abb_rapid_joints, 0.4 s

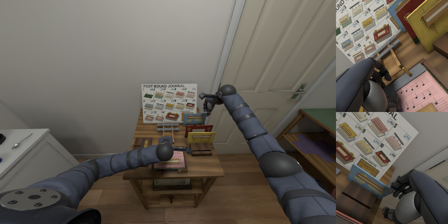R joints 67 4 -43 57 35 -74 14, 725 -28 191, 0 0 -100, 94 35 0, 30, tips 15 24 124, 21 69 125, 4 69 125, -13 69 122, -28 72 109. L joints 30 33 -57 119 0 -95 74, 490 143 45, 11 4 -99, -95 -29 -12, 15, tips 18 -26 106, 17 -68 108, 6 -44 71, -10 -41 62, -22 -41 56. Torso joints 759. Base. Camera 132 27 632, 74 25 -63, 32 -95 0
T_ROB_R: MoveAbsJ [67.1,4.1,-42.9,56.9,35.0,-73.8,13.7], vmax, fine, tool0;
T_ROB_R: g_MoveTo 30.0;
T_ROB_R: Set_thumb [15.0,24.2,124.3];
T_ROB_R: Set_index [20.6,69.1,125.4];
T_ROB_R: Set_middle [4.0,69.2,125.2];
T_ROB_R: Set_ring [-12.7,69.5,121.7];
T_ROB_R: Set_little [-27.7,71.9,109.1];
T_ROB_L: MoveAbsJ [29.6,32.6,-56.7,118.6,0.2,-94.6,73.9], vmax, fine, tool0;
T_ROB_L: g_MoveTo 15.3;
T_ROB_L: Set_thumb [17.7,-25.6,106.5];
T_ROB_L: Set_index [17.1,-68.3,107.7];
T_ROB_L: Set_middle [6.3,-43.5,70.7];
T_ROB_L: Set_ring [-9.7,-41.4,61.9];
T_ROB_L: Set_little [-21.6,-40.5,56.4];
Set_torso [758.7];
Set_base [0.0,0.0,0.0];

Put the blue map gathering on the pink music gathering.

T_ROB_R: Set_thumb [15.1,23.8,124.3];
T_ROB_R: Set_little [-27.6,72.1,109.1];
T_ROB_L: MoveAbsJ [30.1,32.5,-56.2,119.6,0.8,-95.9,73.4], vmax, fine, tool0;
T_ROB_L: g_MoveTo 15.6;
T_ROB_L: Set_thumb [16.8,-26.0,106.4];
T_ROB_L: Set_index [16.8,-68.4,107.5];
T_ROB_L: Set_middle [6.3,-43.5,74.0];
T_ROB_L: Set_ring [-9.7,-41.4,65.0];
T_ROB_L: Set_little [-20.7,-39.1,58.7];
